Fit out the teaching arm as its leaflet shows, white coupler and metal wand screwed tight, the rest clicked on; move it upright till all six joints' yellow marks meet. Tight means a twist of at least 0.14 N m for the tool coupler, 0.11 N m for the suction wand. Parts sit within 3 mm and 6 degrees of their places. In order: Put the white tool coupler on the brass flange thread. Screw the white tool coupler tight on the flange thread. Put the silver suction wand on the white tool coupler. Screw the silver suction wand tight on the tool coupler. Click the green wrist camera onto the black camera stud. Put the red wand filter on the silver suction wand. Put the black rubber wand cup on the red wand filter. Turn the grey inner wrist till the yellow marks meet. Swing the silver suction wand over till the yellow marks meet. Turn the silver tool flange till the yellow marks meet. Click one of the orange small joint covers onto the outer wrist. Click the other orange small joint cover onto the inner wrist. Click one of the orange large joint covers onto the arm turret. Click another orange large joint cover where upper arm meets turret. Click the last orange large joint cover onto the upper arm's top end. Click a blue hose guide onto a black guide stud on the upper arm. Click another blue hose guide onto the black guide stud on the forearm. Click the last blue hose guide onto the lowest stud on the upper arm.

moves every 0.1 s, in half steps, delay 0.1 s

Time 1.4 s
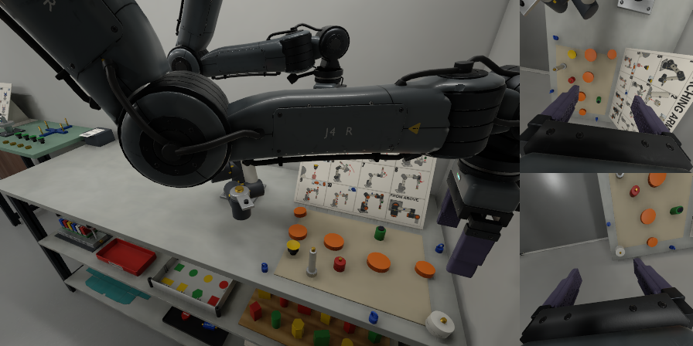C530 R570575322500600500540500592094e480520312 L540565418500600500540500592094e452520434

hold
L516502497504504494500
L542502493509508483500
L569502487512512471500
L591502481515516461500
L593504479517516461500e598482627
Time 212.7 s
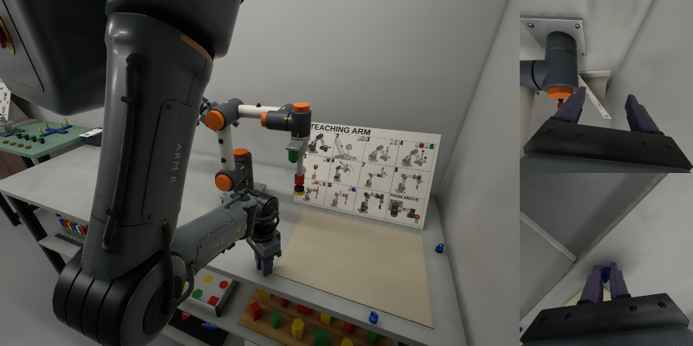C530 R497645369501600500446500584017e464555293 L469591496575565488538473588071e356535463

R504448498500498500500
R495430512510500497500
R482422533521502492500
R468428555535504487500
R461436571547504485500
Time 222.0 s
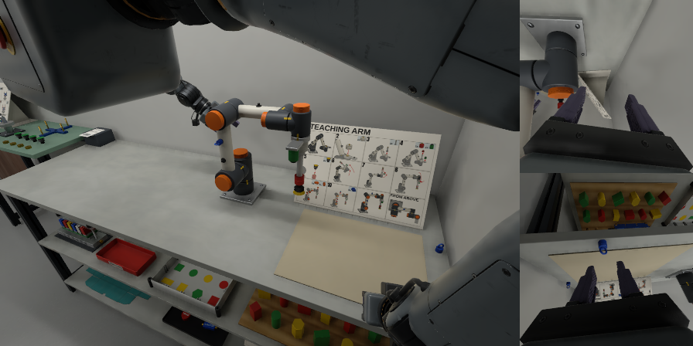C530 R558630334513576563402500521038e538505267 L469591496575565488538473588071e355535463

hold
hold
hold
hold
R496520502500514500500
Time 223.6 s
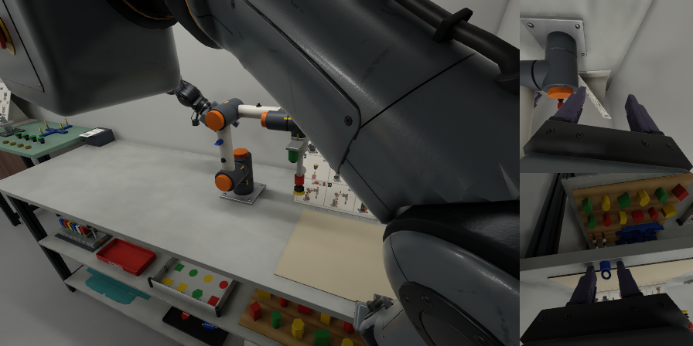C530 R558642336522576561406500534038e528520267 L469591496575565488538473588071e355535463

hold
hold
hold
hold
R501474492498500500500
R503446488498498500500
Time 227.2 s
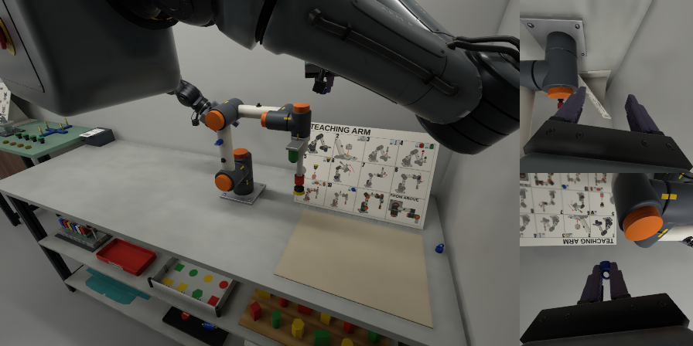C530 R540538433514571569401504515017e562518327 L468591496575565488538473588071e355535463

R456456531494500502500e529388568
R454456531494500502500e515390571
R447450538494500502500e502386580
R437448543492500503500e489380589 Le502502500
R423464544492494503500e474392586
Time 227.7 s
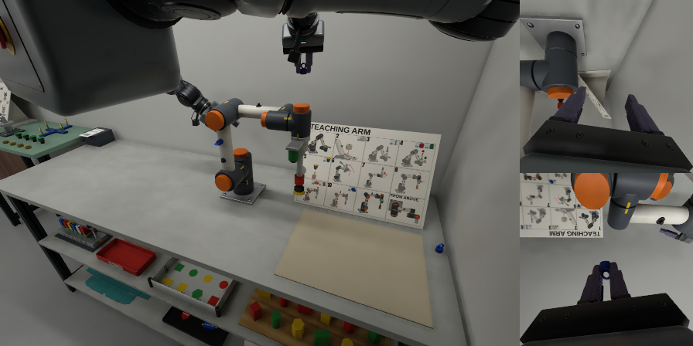C530 R525524443513576564401503516017e567482353 L469592496575565488538473588071e356535463

R413494541494488502500e469420572
R414534530496482502500e476452550
R425564518500476502500e484498533
R434580509502474502500e495544520
R440586504502476502500e497562514
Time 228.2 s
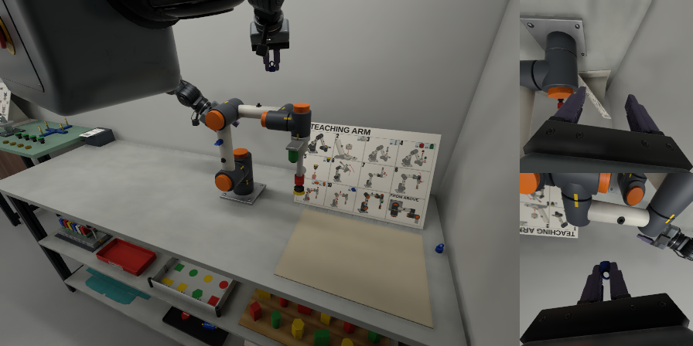C530 R506529452504578562400503503017e562472366 L469591496575565488538473588071e356535463

R456574503502482502500e496570506
R476556500502488502500e502562496
R490536501e502536496 Le500498502
R498520498e498518496
R500506500
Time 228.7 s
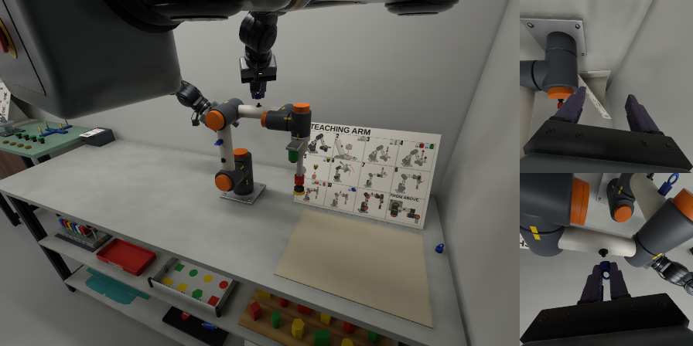C530 R496546453495578563401502489017e561487368 L469591495575565488538473588071e355535463

hold
R500502500
hold
R500500500
hold
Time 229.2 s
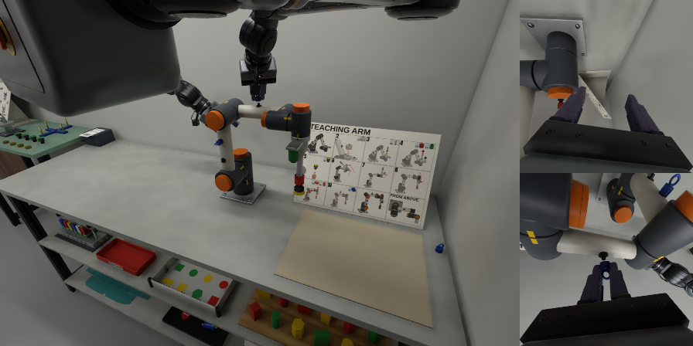C530 R496547452494578563401502489017e561487368 L469591496575565488538473588071e355535463

hold
R502502500500504500500
R504506498502506500500
R502508498502504500500
R500510500
R500510500500502500500
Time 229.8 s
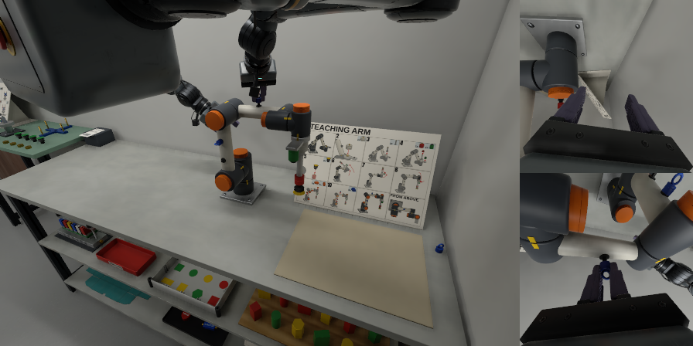C530 R496549452496577564400502492017e561489368 L469591496575565488538473588071e355535463

R500508500
hold
R500502500
hold
hold
R500504500
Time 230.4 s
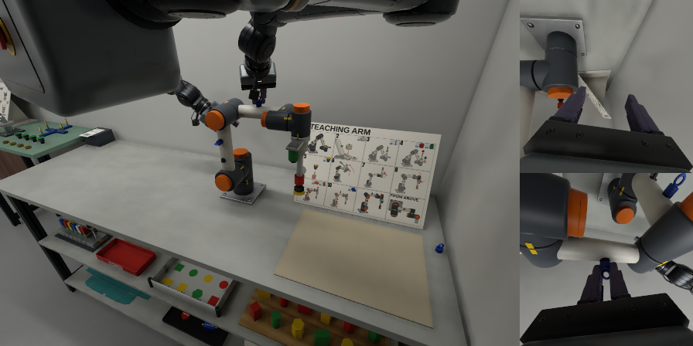C530 R496550452497577564400502493017e561489368 L469591496575565488538473588071e355535463

R500508502
R500510502
R500510502
hold
hold
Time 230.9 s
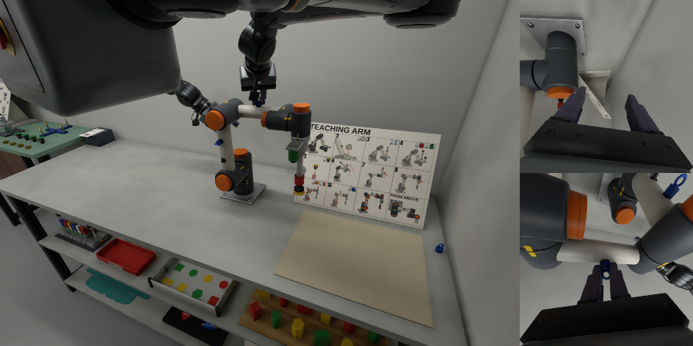C530 R496551452497577564400502493017e561490367 L469591496575565488538473588071e355535463

R500506500
R500504500
R500500500
R500498500
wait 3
R500498500500500500515
R500500500
hold
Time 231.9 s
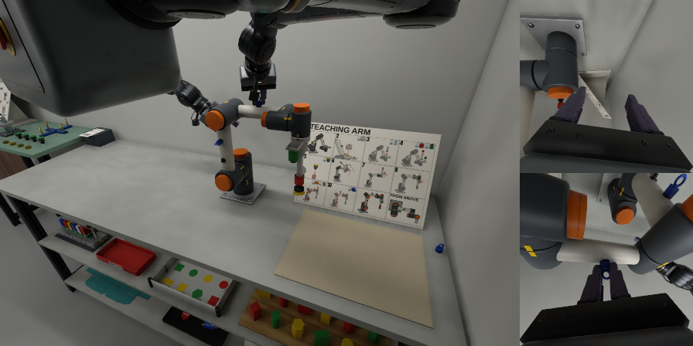C530 R496551452497577564400501493017e561490367 L469591496575565488538473588071e355535463

hold
hold
hold
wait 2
R500486496 L487502493502498500500
R501470490 L473504486504496500500
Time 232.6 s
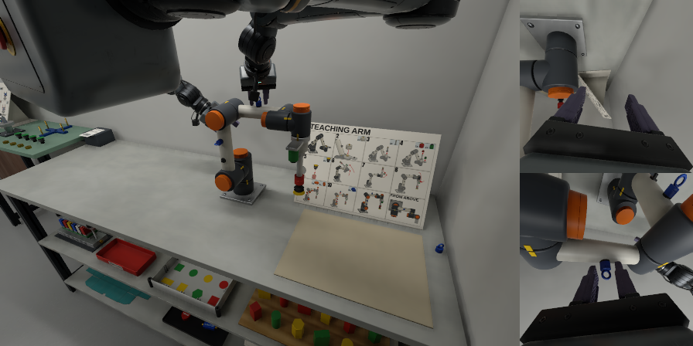C530 R496551452497577564400502493032e561490367 L468591496575565488538473588071e355535463

R503456484 L454506477504492502500
R505450484500498500500 L448508474506492502500
R511456489504496502500 L454506475506494500500
R516470497504496502500e516484471 L467504482504494500500
R512484501502498502500 L483502491
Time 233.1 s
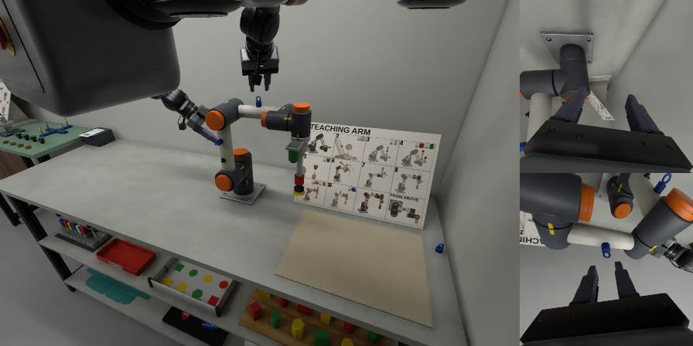C530 R498539449495575565400501491032e564483362 L456593489575566496532468589071e340530456

hold
R500500500 L500500500
hold
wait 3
L498500498
hold
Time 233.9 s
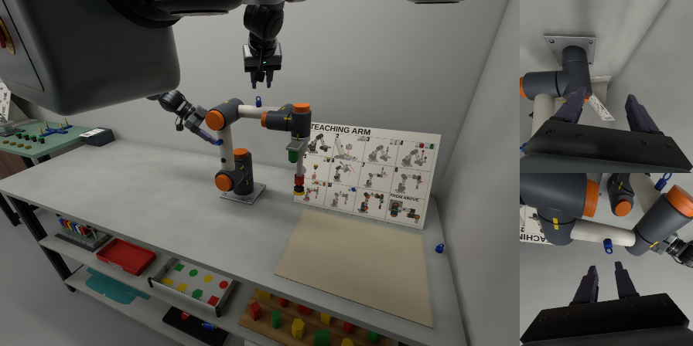C530 R499538449494575566400500490032e564483362 L455593489575566497532468589071e339529456

hold
hold
B504501501
B515506501
L502500504 B529512502
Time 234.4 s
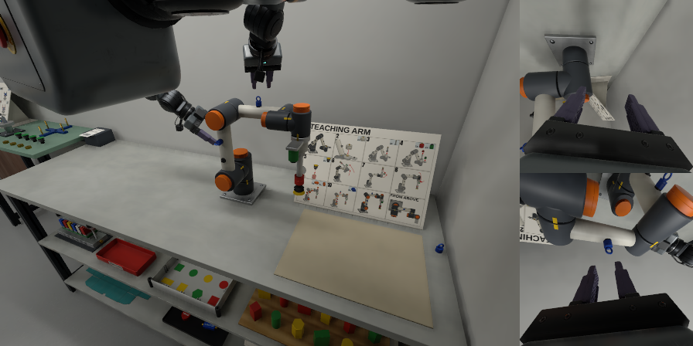C530 R499538451494575565400500490032e565483365 L455594490575566497532469590071e340529458

B536516503
B534515503
B522509502
hold
hold
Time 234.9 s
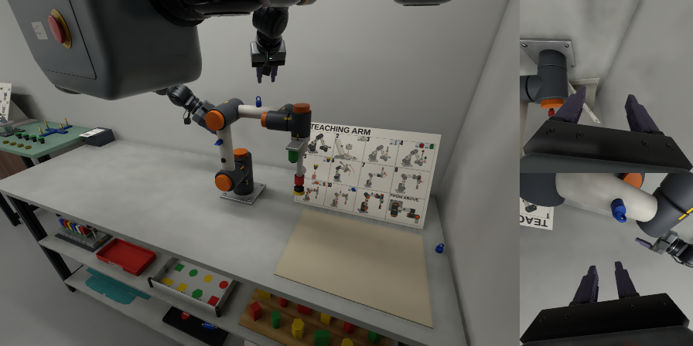C530 R503537468493575566401501489032e569483380 L459593507575566498531468590071e343530472

hold
hold
hold
hold
R519506487500504500506
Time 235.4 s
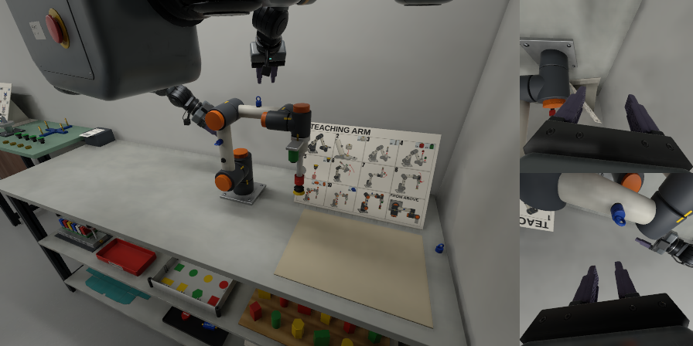C530 R502538466493575566401500489032e569483380 L458593506575566497531468590071e343530472

R542510471500508500500
R563516455498510502500
R578520446498514502500
R586522442498516502500
R586522440498516502500e516506385
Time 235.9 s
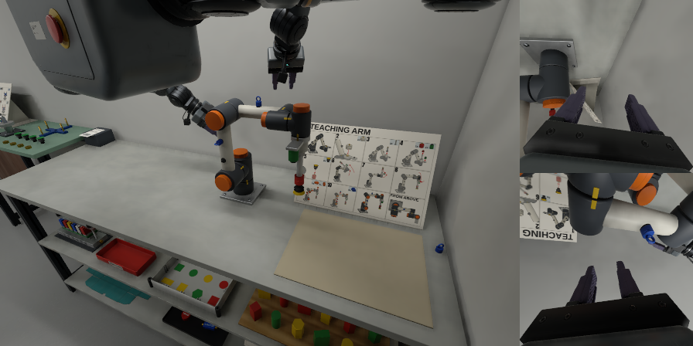C530 R520542454500576565400499501038e574486358 L458593506575566497531468590071e343530472

R588522439500516502500e505502379
R588522439500516502500
R588524439498516502500
R586522440498514502500
R586522440498516502500
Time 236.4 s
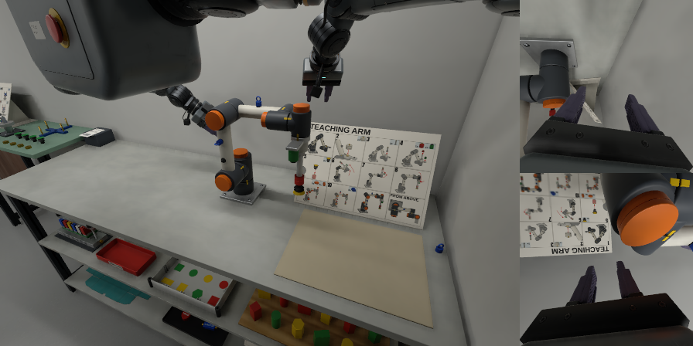C530 R544548437508577564401497516038e572487326 L458593506575566498531468590071e343529472

R588524439498516502500
R588526441498516502500
R588528439498520502500
R584536442498526502500
R582548446498532504500
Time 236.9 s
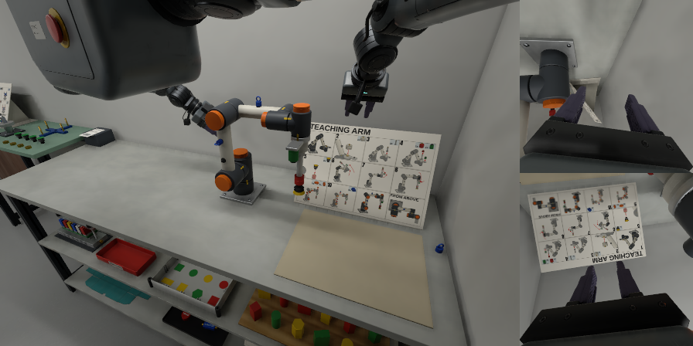C530 R568556420518578560406495534038e564485305 L458593506575566497531468590071e343529472

R579560452496542506500
R573570457496550506500
R565580461496554506500
R561584461494558506500
R559586462494560506500
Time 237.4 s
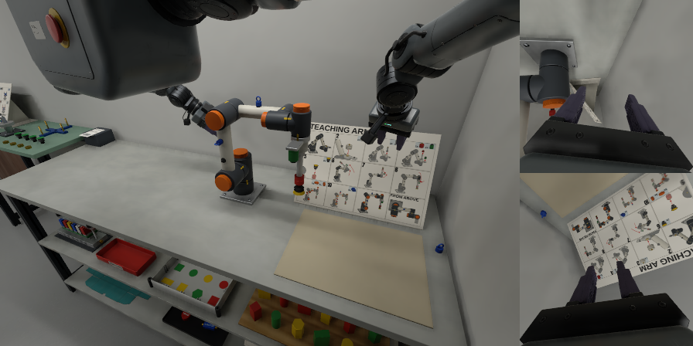C530 R587576408537582544432492573038e565488307 L458593506575566498531468590071e343530472

R557586464494560506500e522526555
R555588464495560508500
R557584464494560506500
R555588460494562506500
R553586462495560508500
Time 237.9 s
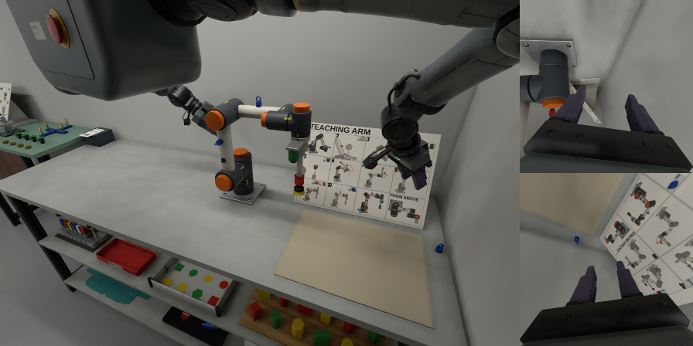C530 R602598398548586517478493597038e569495319 L459593506575566498531468590071e343530472

R553586464495560508500
R553586464494560506500
R552582466494558506500e485576565
R548578466494556506500e472588558
R534566469496546506500e470574552
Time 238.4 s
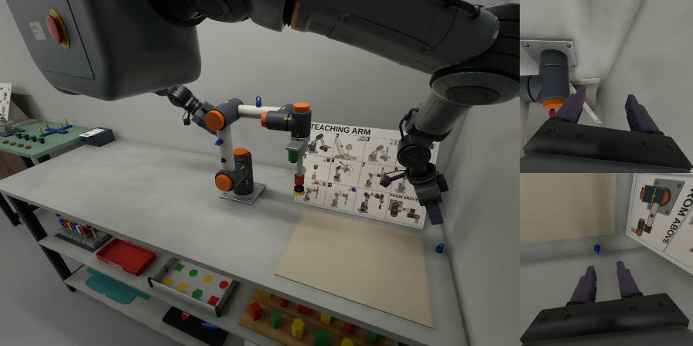C530 R618624387541590484539498592038e568516342 L459593506575566498531468590071e343530472

R522548478498532504500e475550544
R515528487498518502500e484530529
R508514495498508502500e489520515
R504504500500504500500
hold
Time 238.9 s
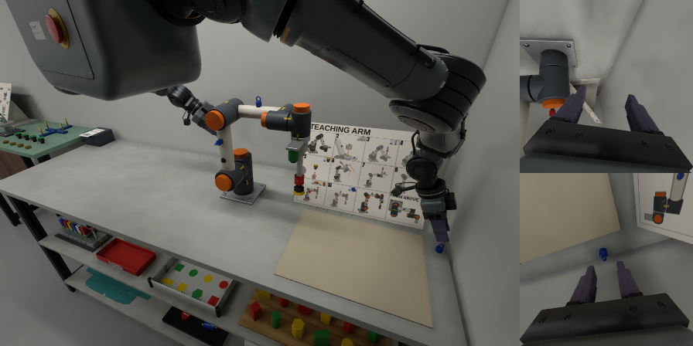C530 R621631384535590476555501584038e563524349 L459593506575566498531468590071e343530472

R500500500500500500500
Re496506496
hold
R500500500
hold
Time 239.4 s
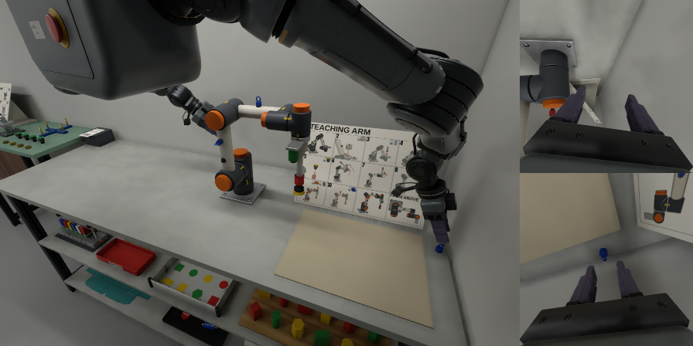C530 R622631384535590476555501584038e563525348 L458593506575566498531468590071e343529472

hold
R502522494502494500500
R503542490502490500500e485524491
R505550490502492500500e478534502
R508546493e479530516
R508530495
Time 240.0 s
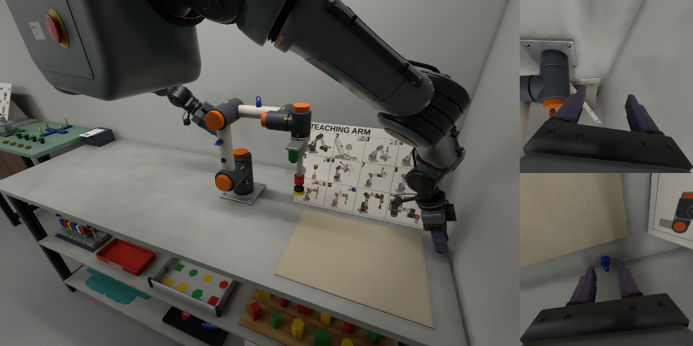C530 R623641382536591479551500586038e559531350 L458593506575566498531468590071e343530472

R504516498
hold
R500502500
R500500500500500500462
R500500500
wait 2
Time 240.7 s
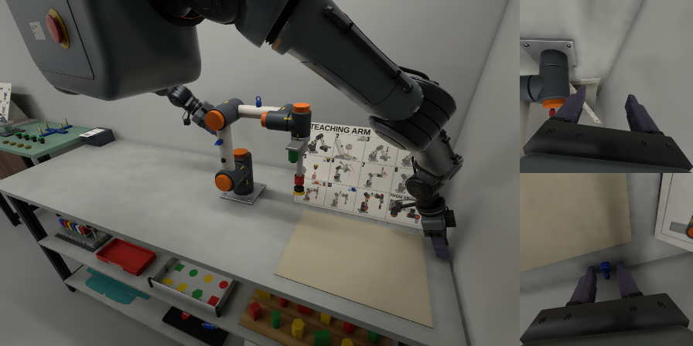C530 R623643381537591479551499586038e558532351 L458593506575566498531468590071e343530472

hold
hold
hold
hold
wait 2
R498474502498500500500
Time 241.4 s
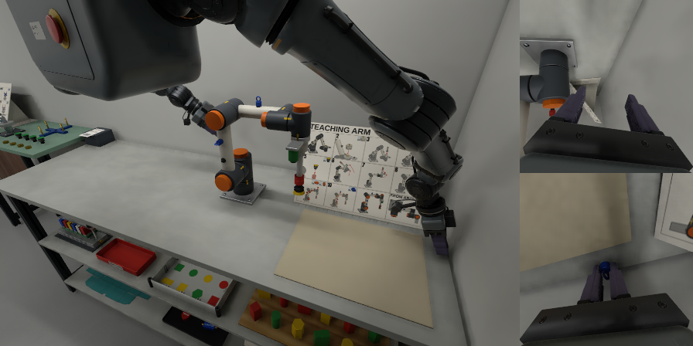C530 R623643381537591479551499586017e558532351 L458593506575566498531468590071e343530472

R492450505
R473438508504500498500e507488427
R443440512510502497500e491502406
R419456512518504497500e477510401
R407474515524504496500e465518404
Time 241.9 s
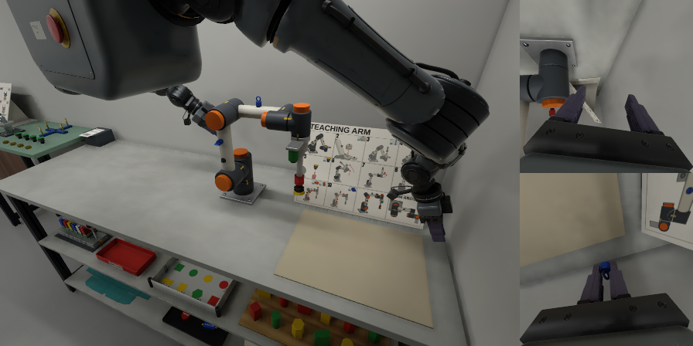C530 R614630384538591483551494586017e558531331 L458593506575566497531468590071e343529472

R399482515526506496500e455520411
R395484516526506494500e450520417
R397484514526506494500e446516422
R397484514528506494500e442514424
R397484514528506494500e443508430
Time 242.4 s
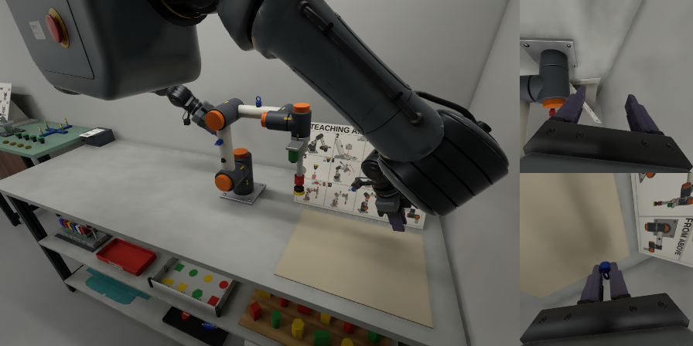C530 R587624388542591503554472579017e544535309 L458593506575566497531468590071e343530472

R397484516528504494500e449502440
R397484516528504494500e460494449
R399482515526506494500e480490467
R403482513526506496500
R409484513524504496500
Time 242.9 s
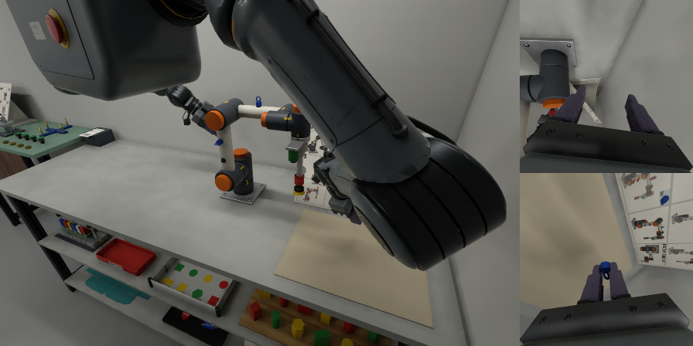C530 R559619393547585522556451567017e536534298 L458593506575566497531468590071e343530472

R409484513524504494500e471532510
R405484515526506494500e434556509
R401484519525508492500e419564512
R404480525527508492500
R404478533527506492500
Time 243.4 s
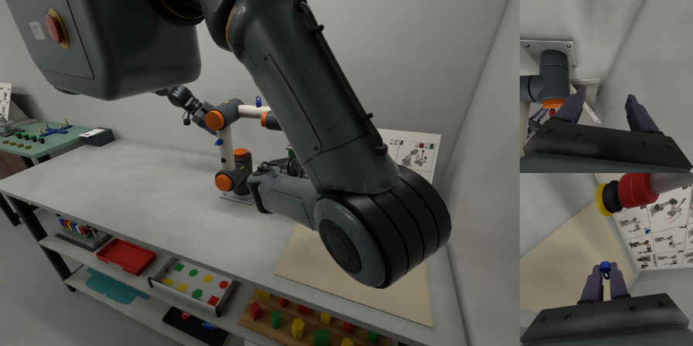C530 R536615397551577538556436553017e525543300 L458593506575566497531468590071e343530472

R402478537527506492500e391548512
R403478541529506492500e368536504
R405478541530506494500e368522504
R407476541530506494500e376512509
R409476543530506494500e397508520
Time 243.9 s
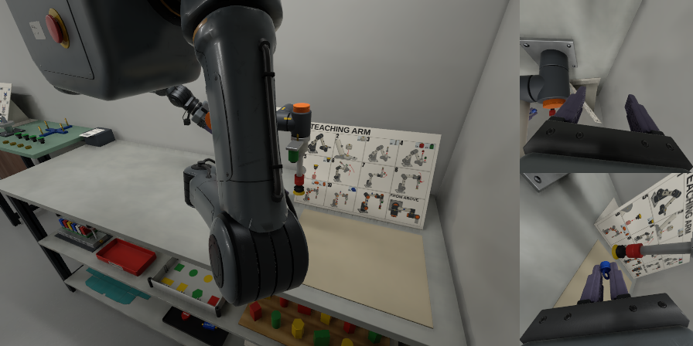C530 R507608409560559554554420527017e487554304 L458593506575566497531468590071e343530472

R405476543530506494500e418508530
R407476543530506494500e414502530
R407476541530506494500e408494531
R405476539530506494500e425498544
R407476541530504494500e438502553
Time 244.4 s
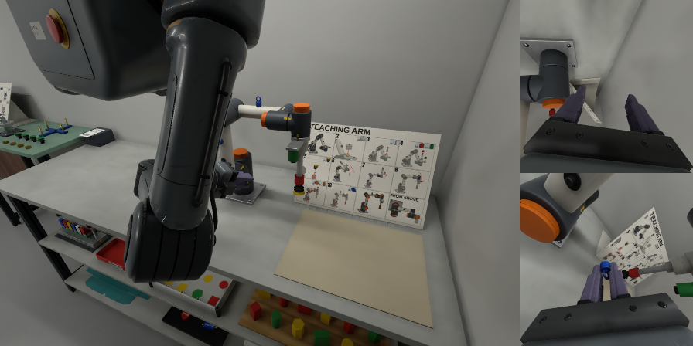C530 R481601420566538564550413501017e464555314 L458593506575566497531468590071e343530472

R413474541528504494500e436498557
R433480537522504496500e444494552
R463488537514504497500e465498545
R490496531
R501498520502500500500
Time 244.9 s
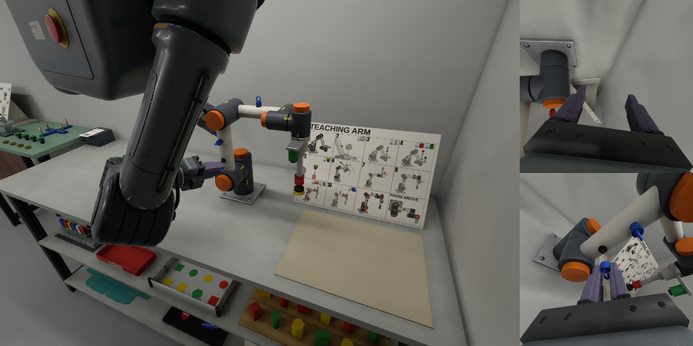C530 R464596430570522568545413482017e452554325 L458593506575566498531468590071e343530472

R503500508
hold
R502500500
hold
hold
R500502502
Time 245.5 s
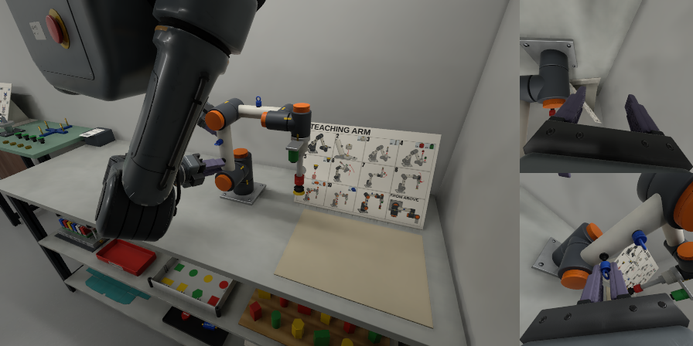C530 R464596433570522568545413481017e452555327 L458593506575566498531468590071e343530472

R502502506
R503500510e509506511
R505500512e511508513
R505500512
R503500510
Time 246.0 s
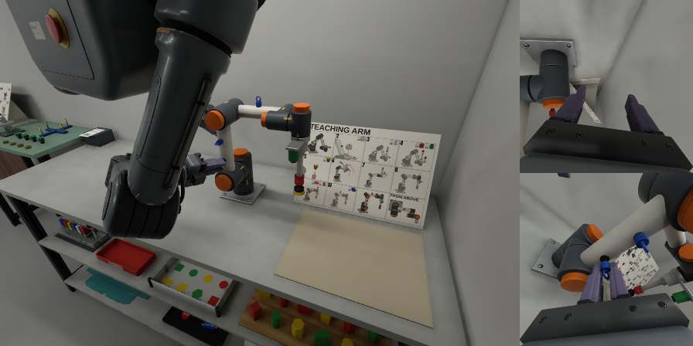C530 R465596435570522568545413481017e453556330 L459593506575566498531468590071e343530472

R503500510e509506511
Re511508509
hold
hold
R500500500
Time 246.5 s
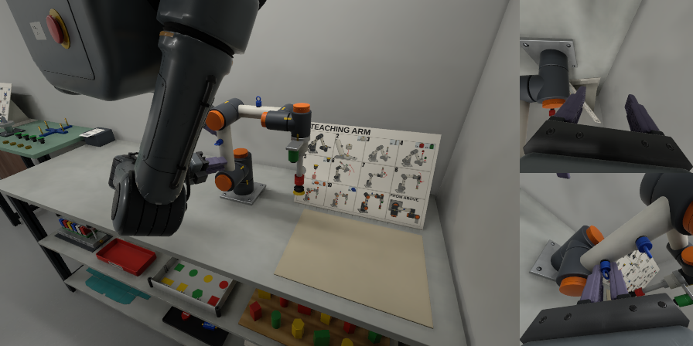C530 R466596436570522568545413481017e455557331 L459593506575566498531468590071e343530472

hold
R502500504
R505502508
R505502510
R507502510
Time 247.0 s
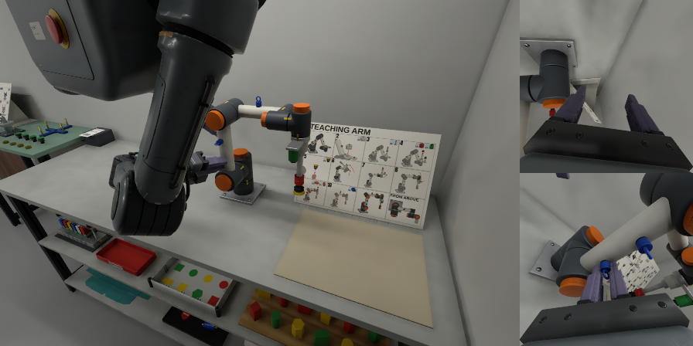C530 R466596437570521568545413481017e454557332 L458593505575566497531468590071e343530472

R507502514
R509504515
hold
hold
R505502510
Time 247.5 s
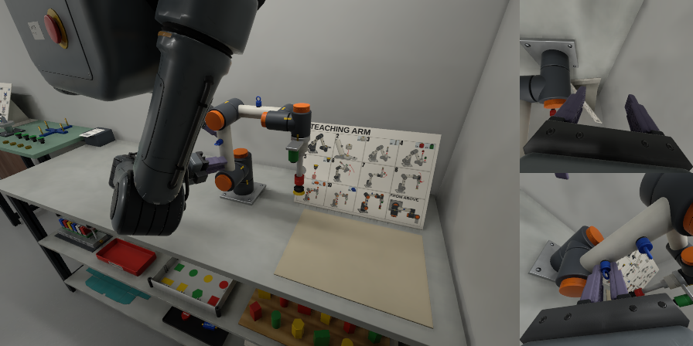C530 R466596437571521568545413480017e454557332 L458594505575566497531469590071e343530472

R502502506
R500502502
R500502500
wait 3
R500502500500500500515
hold
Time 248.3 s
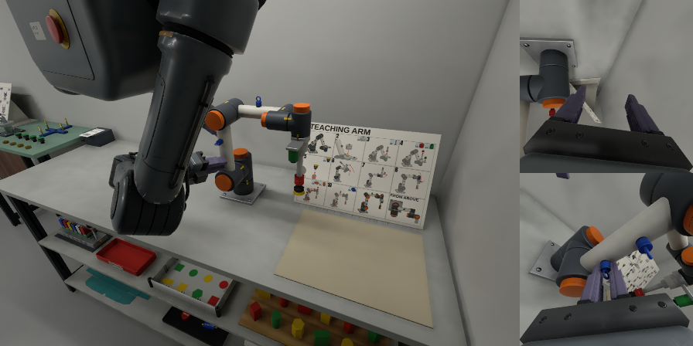C530 R466596437571521568545413480017e454557332 L459593506575566498531468590071e343530472

hold
hold
hold
hold
hold
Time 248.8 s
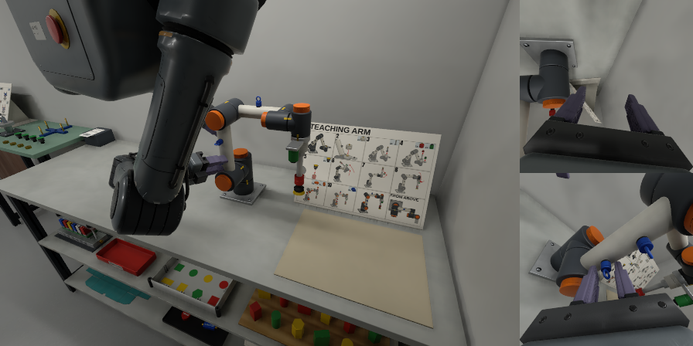C530 R466596437571521568545413480032e454557332 L458593506575566498531468590071e343530472

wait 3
R487496481
R471496460500498502500e483482463
R450502448501488510500e481470433
R438508446503480516500e494468420
R443510458505476518500e513480433
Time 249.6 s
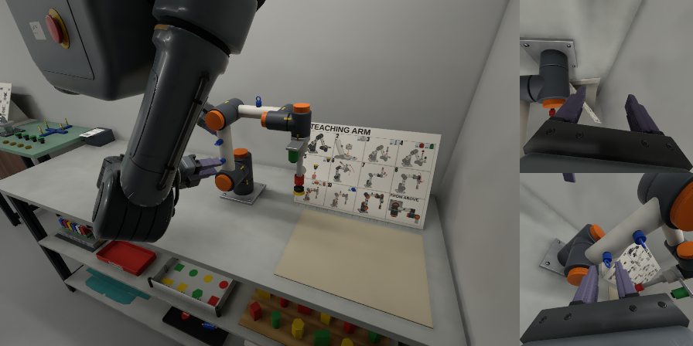C530 R458596428565524572551415483032e451552319 L458593506575566497531468590071e343530472

R454510473505478518500e527494452
R475506488503486512500
hold
R498500502
hold
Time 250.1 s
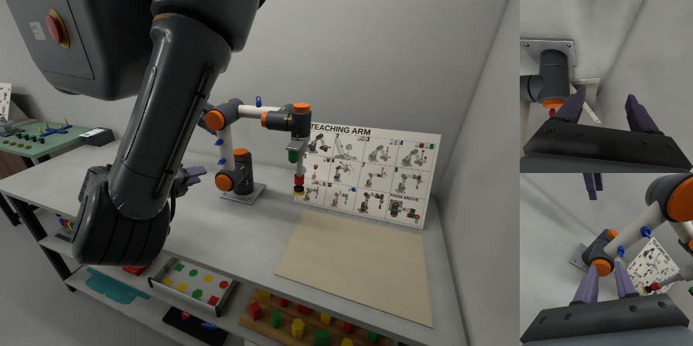C530 R449598423552528580561422488032e455551312 L459593506575566498531468590071e343530472

hold
hold
R495500482500500500540
R485500465500500500540
R478500447500500500540
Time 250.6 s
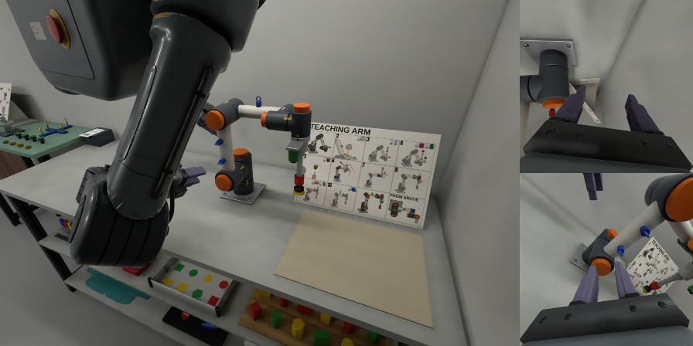C530 R448598421553528580561422488032e455550312 L459593506575566498531468590071e343530472

R476500442500500500540
R478500449500500500540
R483500463500500500532
R490500479
R495500488
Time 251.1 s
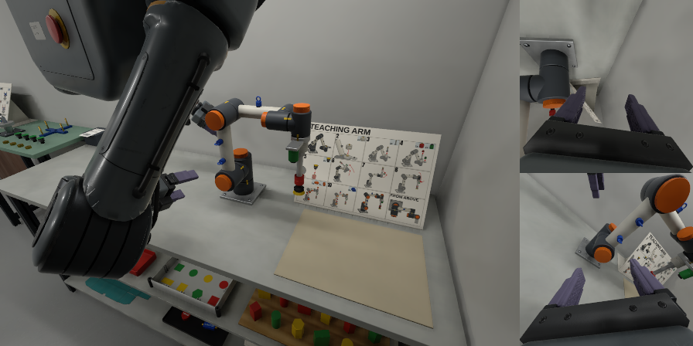C530 R443598408552528580561422488085e453545304 L458593506575566497531468590071e343530472

hold
R500500498
hold
hold
hold
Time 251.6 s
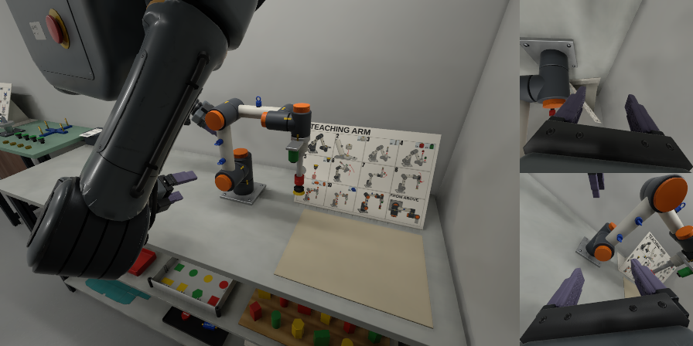C530 R443598407552528580561422488085e453544303 L458593506575566498531468590071e343530472

hold
hold
hold
hold
hold
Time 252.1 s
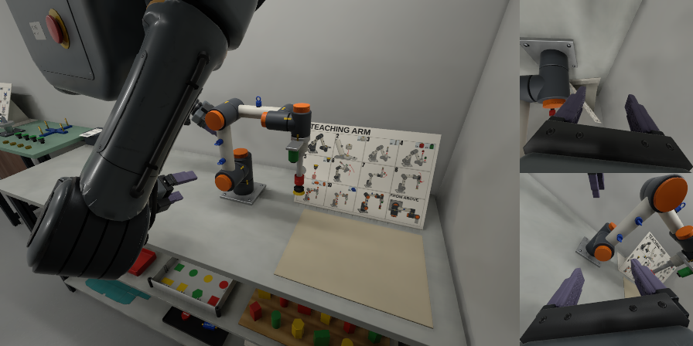C530 R443598407552528580561422488085e453544303 L458593506575566498531468590071e343530472

done
